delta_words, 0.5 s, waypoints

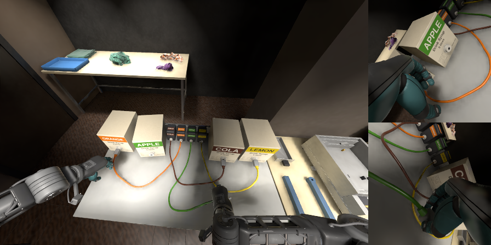R 172 649 108, 44 89 5, -15 2 99, 20, tips 15 31 123, 23 66 125, 6 66 124, -10 43 56. L -367 583 206, -19 98 8, -44 -1 -90, 42, tips 16 -18 124, 24 -75 126, 7 -75 125, -10 -40 66. Base. Camera 763, 0 75 66, 100 0 0

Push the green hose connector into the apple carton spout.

R left 124 up 51 away 50 tipnear 1 ccw 32 tipleft 1 close 15t503524491i499489497m500489496r500499501 L right 0 open 1t500500500i500499500m500499500r500500500 B500500500
